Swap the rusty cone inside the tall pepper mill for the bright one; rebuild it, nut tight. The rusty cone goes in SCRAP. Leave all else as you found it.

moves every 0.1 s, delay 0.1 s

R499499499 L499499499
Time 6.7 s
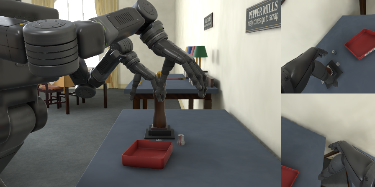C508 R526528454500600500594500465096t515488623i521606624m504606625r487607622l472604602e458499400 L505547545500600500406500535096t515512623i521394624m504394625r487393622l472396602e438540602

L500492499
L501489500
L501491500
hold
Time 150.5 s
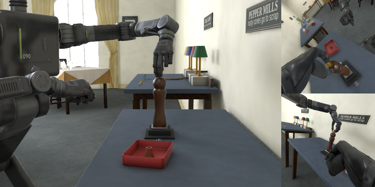C508 R450547530522575562581450532000t521544580i517548624m506543575r490541566l478539560e369527432 L519525564499600500517500599022t514472624i524436626m506436625r490458556l478458551e482478647

L499498500500451499500t500503500i500496500m500497500
L500498498499453500500i500498500m500498499
L500499498499454500500e494494506
L500499499500454500500i500499500m500499500r500501504l501502502
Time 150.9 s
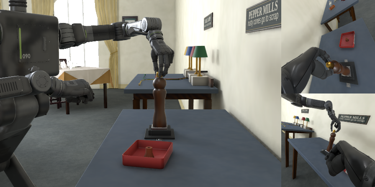C508 R450547530522575562581450532000t521544580i517548624m506543575r490541566l478539560e369527432 L519524564499600500452500588028t514475624i523432626m506433625r490458556l478458551e475477655

L500498499500452500500t501500500l501503503
L500499499500449500500m500499501r500501507l500502505
L500499499500446499500
L500499499500442499500r500500504l501500503
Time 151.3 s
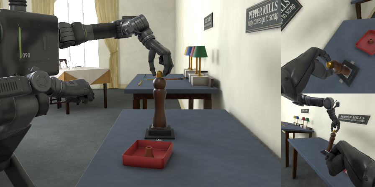C508 R450547530522575562581450532000t521544580i517548624m506543575r490541566l478539560e369526432 L519524564499600500409499541029t515475624i524431626m506431625r490460562l478461556e477475653

L500499499500439500500r500500502l501500502e528487451
L500499499500438500500r500500502
L500499500501438501500l500500502e523484442
L499500500501438501500t500499500i500501500m500501500e515471442
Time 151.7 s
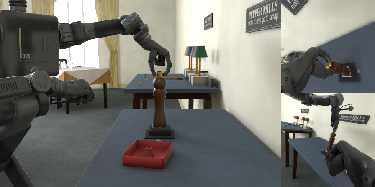C508 R450548530522575562581450532000t521544580i517548624m506543575r490541566l478539560e369527432 L519524564500600499407500462029t515475624i524431626m506431626r490460565l479461558e487471637

L499499500501438501500t500495500i500505500m500506500e507461443
L498499501501438501500t500495500i500505500e501463447
L499497500501452500500t500495500i500506500m500506500e499475461
L499498500501475500500t501500500i500506500m500506500
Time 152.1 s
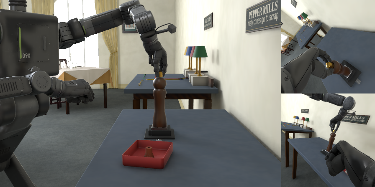C508 R450547530522575562581450532000t521544580i517548624m506543575r490541566l478539560e369526432 L519525564500600500465500407022t514472625i524435626m506436626r490460566l479461560e490458615

Li500504500m500501500
Lt502492498i499503499m500504498r500500499l500500499
Lt502483496i499504498m499505497r500500497l501500498
L500498499500505500500t502482495i499505498m499506497l501500497
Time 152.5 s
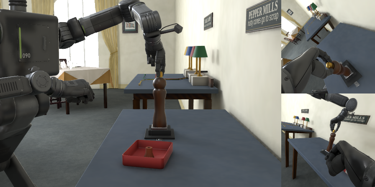C508 R450547530522575562581450532000t521544580i517548624m506543575r490541566l478539560e369526432 L519525564500600500477500403019t514472625i523438626m507439625r490460565l479461559e490456610

L500498500500525500500i499506498r500500497
L500498500499546500500t502484495i499508497m500508497r500500497l501500497e493495529
L499498501499559500500i499509497r500500497
L499498501500561499500t502483495r500500497l500500498e487501548
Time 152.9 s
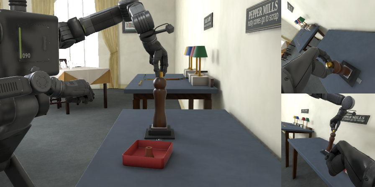C508 R450547530522575562581450532000t521544580i517548624m506543575r490541566l478539560e369526432 L519525564500600500440500420017t514470624i524438625m506438625r490460561l479461555e489455616

L499498500500562499500m500509496r500500497l500500498
L499498499500562500500l500499498e480513557
L499499499500561500500i498509497r500499498e479526558
L499498499500560500500
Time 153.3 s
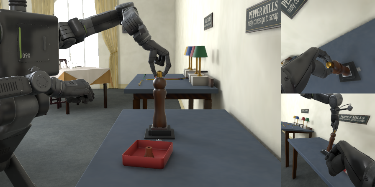C508 R450548530522575562581450532000t521544580i517548624m506543575r490541566l478539560e369526432 L519525564499600500400499491017t515470624i524438625m506439625r490460558l479461553e483458636

L500498500500556499500t501482494r499499499l500499499
L500498500499552500500
L499498499499548500500r500499499l500499499
L499498498499544500500
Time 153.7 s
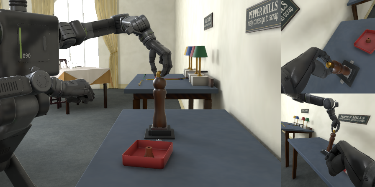C508 R450547530522575562581450532000t521544580i517548624m506543575r490541566l478539560e369526432 L519525564499600500421499561017t515470624i524438625m506439625r490459557l479459552e476468653

L499498498500543499500
L499498499500543499500r499499499l500499499
L499498499500545499500e510517493
L498498499500547500500e516521486
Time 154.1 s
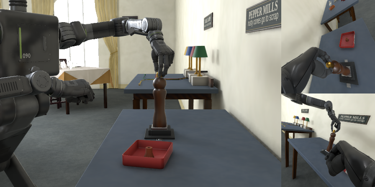C508 R450547530522575562581450532000t521544580i517548624m506543575r490541566l478539560e369526432 L519525564500600500467500594017t514470624i524438625m506439625r490458556l478458551e475472655

L498498499500552500500
L498498499500555500500t501486496i499507498m500507497r500499500
L498498499499539500500t500495499i500503499m500503499
L498498499500516500500t500501500i500499500m500499500r500501500
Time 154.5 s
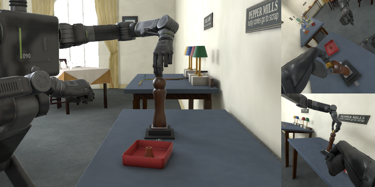C508 R450547530522575562581450532000t521544580i517548624m506543575r490541566l478539560e369527432 L519525564500600500534500594017t514470624i524438625m507439625r490457556l478458551e482478647

L498498500500484500500t500501500r500501500
L498498500501460500500t500501500i500498500m500498500
L499498501500449499500t500501500i500497500m500497500
L499499500500449499500t501504500i500495500m500494500r500500501l500500501
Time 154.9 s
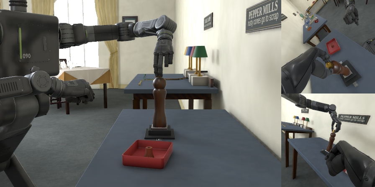C508 R450547530522575562581450532000t521544580i517548624m506543575r490541566l478539560e369527432 L519525564499600501508499600022t514473625i524436625m507436626r490458556l478458550e481478649

L500499499499451500500t501503500m500495499r500501504l501502503
L499499498499453500500m500497500r500501503l501502505
L500499499500454500500r500501506l501503504
L500498499500453500500l500501505
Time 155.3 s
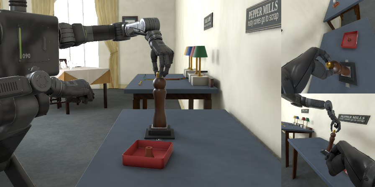C508 R450547530522575562581450532000t521544580i517548624m506543575r490541566l478539560e369527432 L519525564500600500446500584030t515476625i524431625m507431625r490459560l479460554e475478656

L500499499500451500500r500500504
L500499499500449500500r500500502l500499503
L500499499500444500500r500500502l501500502e523488467
L500499499500440500500
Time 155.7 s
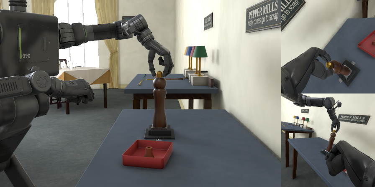C508 R450547530522575562581450532000t521544580i517548624m506543575r490541566l478539560e369527432 L519525564499600500406499533030t515476625i524431625m507431626r490459564l478461559e478476652

L500499499501439499500r500500501e528486448
L500500500501438500500
L499500500501438501500e519478443
L499500500501438501500t500496500i500503500m500504500e511466445
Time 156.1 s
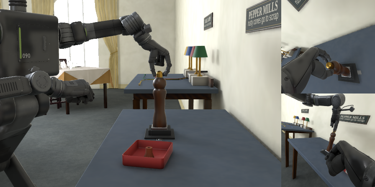C508 R450548530522575562581450532000t521544580i517548624m506543575r490541566l478539560e369527432 L519525564500600499412500453030t515476625i524431625m507431626r490460566l479461560e488471634

L499498500501438500500t500494500i500505500m500506500e505462446
L499497500501443500500t500494500i500505500m500506500
L499498501501464500500t500497500i500505500m500506500e502492475
L499500501501491501500t501501500i500505500m500501500
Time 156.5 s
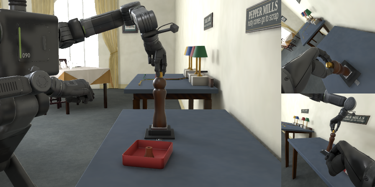C508 R450547530522575562581450532000t521544580i517548624m506543575r490541566l478539560e369526432 L519524564501600500471500404021t514471625i524436625m507436626r490460566l479461560e491460614

L499499501500523500500t501495499i500502500m499503499
L499499500499547500500t502487497i499503499m499505498r500500498l500500498
L499499500499559500500t502482495i499505498m500508497r500500497e490499541
L500499501500562500500t501485496m500506497r500500497l501500497
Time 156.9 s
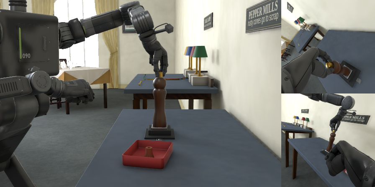C508 R450547530522575562581450532000t521544580i517548624m506543575r490541566l478539560e369526432 L519525564500600500439500421018t515470625i524438626m506437626r490460565l479461559e490459617

L500499501500562500500t501485495i499507498m500507497r500500497e482505553
L500499500500562500500t501483494i499507497m500508496r500500497l501499497
L499499500500561500500t501482494i498508497r500500497
L499499500500560499500r500500497l500500498
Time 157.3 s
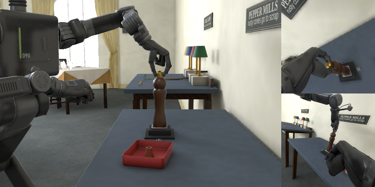C508 R450547530522575562581450532000t521544580i517548624m506543575r490541566l478539560e369526432 L519525564499600500400499492017t515470624i524438625m507438625r490460561l479460555e484461637

L500498500500555499500t500482495i499507498m499508497r500499497l500500498e477519541
L500498499499551500500
L500498499499546500500r500499498l500499498
L500499499499544500500
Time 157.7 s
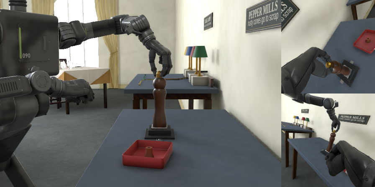C508 R450547530522575562581450532000t521544580i517548624m506543575r490541566l478539560e369526432 L519525564499600500421499561017t515469625i524438625m506437625r490459558l479460553e476469653

L500499499500543500500
L500499499500543500500r499499499l500499499
L500499499500544499500e509513493
L500499499500546499500e515518486
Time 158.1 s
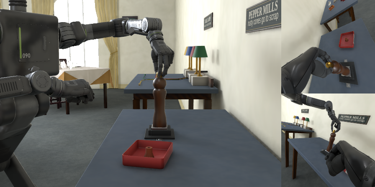C508 R450547530522575562581450532000t521544580i517548624m506543575r490541566l478539560e369526432 L519525564499600500467500595017t515469625i524438625m506437625r490458556l478459551e475473655

L499499499500551500500
L499499499500555501500t500486496i499506498m500506498r500499500
L499498498500540500500t500495498i499502499m500503499
L499499498500516500500t500501500i500499500m500499500r500501500
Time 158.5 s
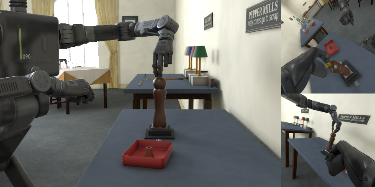C508 R450547530522575562581450532000t521544580i517548624m506543575r490541566l478539560e369527432 L519525564500600500534500594017t515469625i524437625m506437626r490457556l478459551e482478647

L498499500501484500500t500501500i500499500r500501500
L498499501501460500500t499501500i500498500m500498500
L499499500500449500500t499501500i500498500m500497500
L499499499499449500500t500505500i500495500m500495500r500500501l500500501
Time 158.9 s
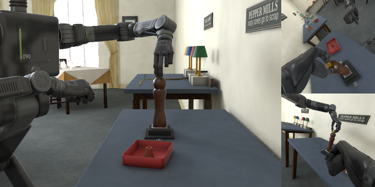C508 R450547530522575562581450532000t521544580i517548624m506543575r490541566l478539560e369527432 L519525564500600501508499600022t514472625i524435625m506435626r490458556l478459551e481478649

L499499499499452500500t501505500r500500503l500500503
L499498499500453500500t501503500r500501504l500501503
L499499499500454500500t501500500r500501507l501502505e497494503
L500499499500453500500l501501503
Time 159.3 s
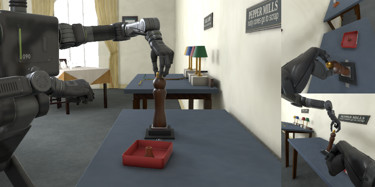C508 R450547530522575562581450532000t521544580i517548624m506543575r490541566l478539560e369527432 L519525564499600500446500584031t515476625i524431625m506431626r490459560l478459554e475478656

L500499499500452500500r500500504l500500503
L500499499500448500500r500500502l500500502
L500499499500444500500r500500502
L501498499500440499500
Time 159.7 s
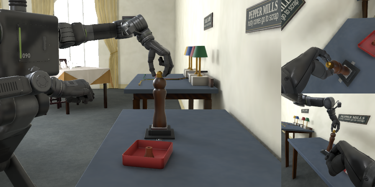C508 R450547530522575562581450532000t521544580i517548624m506543575r490541566l478539560e369526432 L519525564499600499405499532030t515476625i524431625m506431626r490460565l478460558e478475652

L500499499501439500500l501500501e528487449
L500499500501438500500
L499500500501438501500e519478443
L498500500501438501500t500495500i499503501m500504500e512468442
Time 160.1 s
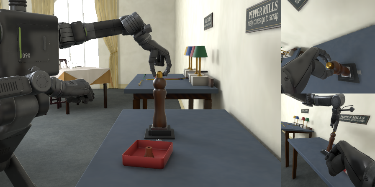C508 R450547530522575562581450532000t521544580i517548624m506543575r490541566l478539560e369526432 L519525564500600499412500453030t515476625i524431625m506431626r490459566l479460559e488471634

L499499500501438501500t500494500i499504501m500506500e504459444
L499497500501443500500t500494500i500506500m500506500l500501500e499463451
L499498501501463500500t500494499i500508499m500506499
Lt501500499i500507499m500506499e498489486
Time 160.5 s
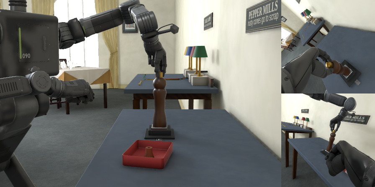C508 R450548530522575562581450532000t521544580i517548624m506543575r490541566l478539560e369527432 L519525564500600500470500405020t514471625i524436626m506436626r490460566l479461559e491458613

Lt501495499i499503499m500503499
L499498500500500500500t502487497i499504498m500504498r500500498l500499498
Lt503480494i499506497m500506496r500500497l501500497
Lt503480494i499508498m500508497r500500497l501499497
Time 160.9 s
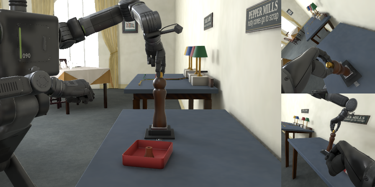C508 R450547530522575562581450532000t521544580i517548624m506543575r490541566l478539560e369526432 L519525564500600500477500403018t514470625i524438625m506438626r490460565l478461558e490455610

L500498501500515500500m500508496r500500497l501499497
L500498501499537500500i498509497r500500497
L500498501499554500500r500500497l500500498
L499498501500561500500r500500497l500500498e488498547
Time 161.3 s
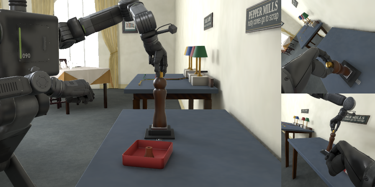C508 R450547530522575562581450532000t521544580i517548624m506543575r490541566l478539560e369526432 L519525564500600500448500414017t514469624i524437625m506438625r490460561l479460555e489455613

L499498501500561500500
L499498500500561500500m499508497r500499497l500499498
L499498499499561500500
L499498499499562499500
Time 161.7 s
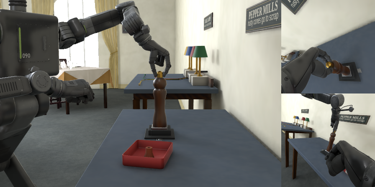C508 R450547530522575562581450532000t521544580i517548624m506543575r490541566l478539560e369526432 L519525564499600500402499480017t515469624i524437625m506438625r490459558l479459552e484457633

L500498500500559499500r500499499l500499499
L500498500500554499500
L500498499500549499500
L500498499499545500500t501482494r499499499
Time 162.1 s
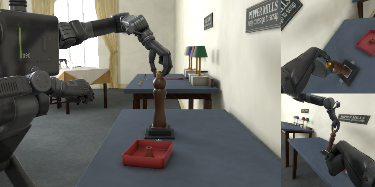C508 R450547530522575562581450532000t521544580i517548624m506543575r490541566l478539560e369526432 L519525564500600500416499554017t515469624i524437625m506438625r490458557l478458551e476467651

L499498499499543500500
L499498499500543500500
L499498498500544499500e507515496
L499498498500545499500e513520490
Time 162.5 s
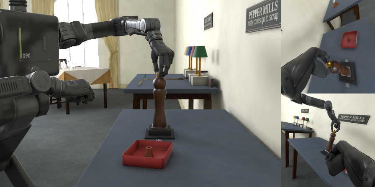C508 R450547530522575562581450532000t521544580i517548624m506543575r490541566l478539560e369526432 L519525564499600500460499592017t515469624i524437625m506438625r490457556l478458551e474471655

Re501499500 L499498499500549500500e518521482
L499498499500555500500
L498498498499549500500t501490498i499505499m500504499
L498498498499529500500t500499500i500501500m500501500
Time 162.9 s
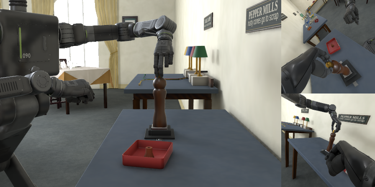C508 R450547530522575562581450532000t521544580i517548624m506543575r490541566l478539560e369526432 L519525564500600500526500597017t515469624i524437625m506438625r490457556l478458551e481478649

L498498499500500500500t500501500i500499500m500499500
L498498500501470500500t500501500i500498500m500498500
L499499501501453499500t500501500i500498500m500497500
L499499500500449499500t500501500i500497500m500497500e480496528
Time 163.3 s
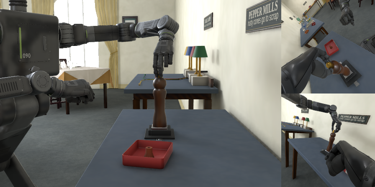C508 R450547530522575562581450532000t521544580i517548624m506543575r490541566l478539560e369526432 L519525564499600501517499599022t514472625i524435626m506436626r490457556l478458551e482479647

L499499499499451499500t501504500i500496500m500496500r500502502l500501501
L499498499499453500500r500502506l501502505
L499499499499454500500t501502500r500500505l500501503
L500498499500453500500m501499500r500500503l501501505e500494499
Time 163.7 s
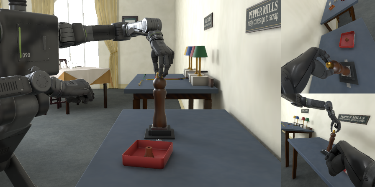C508 R450547530522575562581450532000t521544580i517548624m506543575r490541566l478539560e369526432 L519525564500600500453500588029t515476625i524431626m506432626r490459560l478460554e475478655

L500499499500451500500r500500502l501501504
L500498499500450500500r500500502
L500499499500446500500r500500502l500500502
L500499499500442500500r500500502
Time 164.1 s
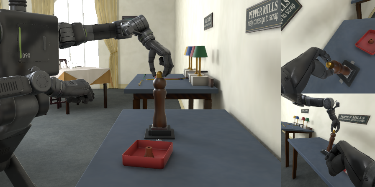C508 R450547530522575562581450532000t521544580i517548624m506543575r490541566l478539560e369526432 L519525564499600500409499541030t515476625i524431626m507431626r490459563l479461558e477476653

L500499499500440499500r500500502l500500501e528488451
L500499499501438500500
L500499499501438500500r500501501e523484443
L499500499501438501500t500498500i500501500m500501500e516474443
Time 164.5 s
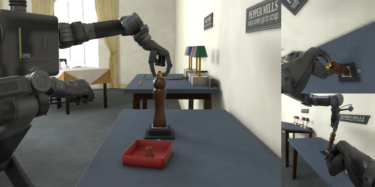C508 R450547530522575562581450532000t521544580i517548624m506543575r490541566l478539560e369526432 L519525564500600499408500462030t515476625i524431626m507431626r490459565l478461559e487472636

L498500500501439501500t500493500i500506500m500506500e507462446
L498498501501438501500e504471450
L499497501501453500500t500494500i500506500m500506500
L499498500501476500500t500499499i500506499m500506499
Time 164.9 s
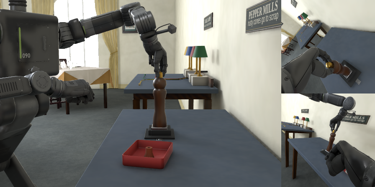C508 R450548530522575562581450532000t521544580i517548624m506543575r490541566l478539560e369526432 L519525564500600500465500406021t514471625i524436626m507436626r490460566l478461559e491461616

L500499501500508500500t501494498i499503499m500503498e499498503
L500499501499536500500t502487496i499505498m499505497r500499498l501500498
L499498501499554500500t503479494i499506498m499507497r500500497e490493536
L499499500500561500500t502479494i499508497r500500497l501500497
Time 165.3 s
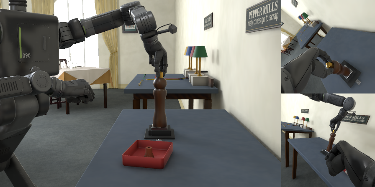C508 R450547530522575562581450532000t521544580i517548624m506543575r490541566l478539560e369526432 L519525564500600500448500415018t515471625i524438625m506438625r490460565l479461558e491460615

L499498500500562500500m500508497r500500497
L499498500500561500500t502482494i498509497r500500497l501500498e481510556
L499498500500561499500r500500497l500500498
L499499500500561499500r500500497l500500498
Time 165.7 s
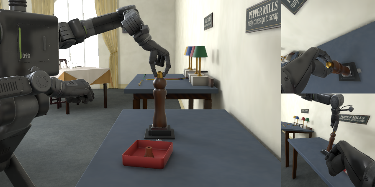C508 R450547530522575562581450532000t521544580i517548624m506543575r490541566l478539560e369526432 L519525564499600500402499481017t515469625i524438625m506438625r490460561l479461555e485461634

L499498499500558500500e476520546
L500498499499553500500r500499497l500499498
L500498499499549500500
L500498499499546500500
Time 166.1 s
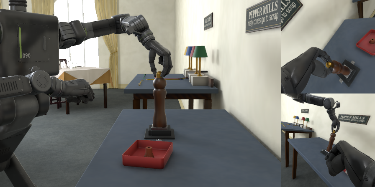C508 R450547530522575562581450532000t521544580i517548624m506543575r490541566l478539560e369526432 L519525564499600500416499554017t515469624i524437625m506438625r490460558l479460553e477468652

L500498499500544499500t501482494r500499499l500499499
L499498498500543499500
L499498498500544499500
L499498498500546500500r500499499l500499499e513515489
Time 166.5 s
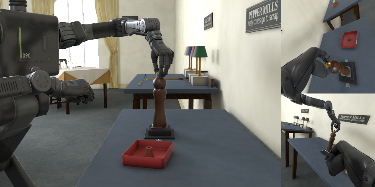C508 R450547530522575562581450532000t521544580i517548624m506543575r490541566l478539560e369526432 L519525564500600500460500592017t515469624i524437625m506438625r490459557l478459552e474472655

Re500500500 L499498499500548500500e518520482
L499499500500554500500
L498498499499549500500t500490497i499505498m500505498
L498498498499529500500t500499500i500501500m500501500
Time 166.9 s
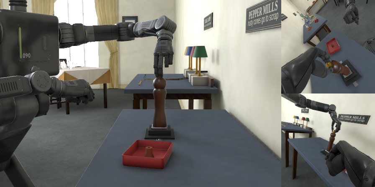C508 R450547530522575562581450532000t521544580i517548624m506543575r490541566l478539560e369526432 L519525564500600500526500597017t515469624i524437625m506438625r490458556l478458551e481478649

L498498499500500500500t500501500i500499500m500499500
L499498500501470500500t500501500i500498500m500498500
L499499501501452500500t500501500i500497500m500497500
L498499500500448500500t500501500i500497500m500497500e480496527
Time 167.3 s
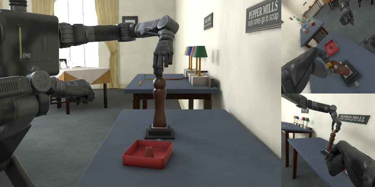C508 R450547530522575562581450532000t521544580i517548624m506543575r490541566l478539560e369526432 L519525564499600500517500599022t514472625i524436625m506436626r490458556l478458551e482479647

L498499499499451499500t501504500i500495500m500496500r500500503l500501501
L499498498499453499500t500503500i500497500r500501504l501503503
L500499499500454500500r500502507l501502506
L500498499500454500500l500500504
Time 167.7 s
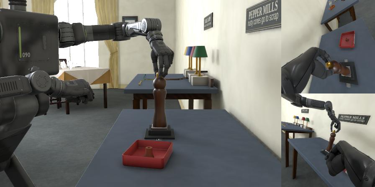C508 R450547530522575562581450532000t521544580i517548624m506543575r490541566l478539560e369526432 L519525564500600500452500588029t515475625i524431625m506432626r490459559l478460553e475478656

L500499499500452500500r500500504l500501503
L500499499500450500500r500500502l501501503
L500499499500446500500r500500502e520489472
L500499499500442500500r500500502
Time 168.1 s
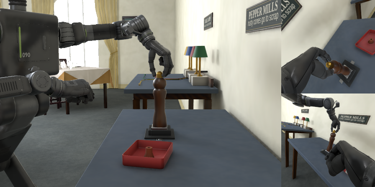C508 R450547530522575562581450532000t521544580i517548624m506543575r490541566l478539560e369526432 L519525564499600500409499542029t515475625i524431625m506432626r490460564l479461558e477476653

L501499499500439499500l500500501e528486451
L501498499500438500500
L499499500501438500500e523485443
L498500500501438501500e516474442
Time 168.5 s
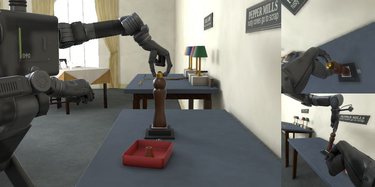C508 R450547530522575562581450532000t521544580i517548624m506543575r490541566l478539560e369526432 L520525564500600498407500462029t515475625i524431625m506432626r490460566l479461559e487472636

L498500500501438501500e508463444
L499499500501438501500e501459446
L499498501501452500500e497468460
L500497500501475500500
